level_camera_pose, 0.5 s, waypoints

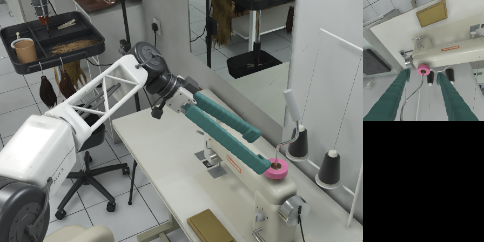R 159 803 955, 71 70 4, -5 0 100, 110. Camera 1155, -4 59 81, 100 6 0
R540701489571570504495500600110

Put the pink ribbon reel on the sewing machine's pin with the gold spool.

R527688488570571503495500600110
